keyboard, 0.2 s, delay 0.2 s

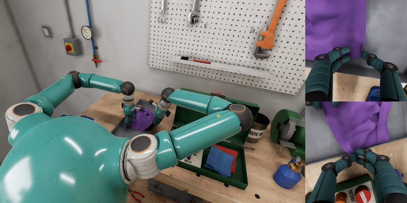R 53 596 698, -17 94 30, 54 -16 83, 0, tips 0 -6 143, 12 6 145, -12 5 144. L -98 627 718, 3 100 6, -27 7 -96, 26, tips 0 22 145, 12 -21 146, -12 -21 147. Base. Camera 665, 3 55 83, 100 -5 0

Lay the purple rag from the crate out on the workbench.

L> a3 f2 s1
